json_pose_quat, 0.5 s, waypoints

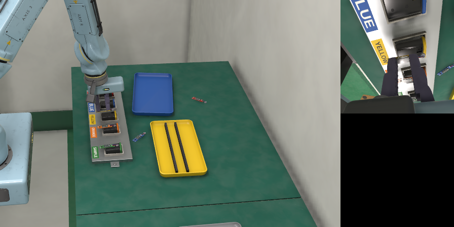R 383 233 53, 9 -1 -100, 100 0 9, 17. Camera 320 -1233 960, 16 83 -53, 99 -16 4
{"arm": {"position": [0.383, 0.233, 0.053], "rotation": [0.035, 0.708, 0.705, 0.031], "gripper": 0.017}}

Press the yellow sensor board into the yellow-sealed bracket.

{"arm": {"position": [0.383, 0.234, 0.045], "rotation": [0.026, 0.710, 0.704, 0.029], "gripper": 0.013}}
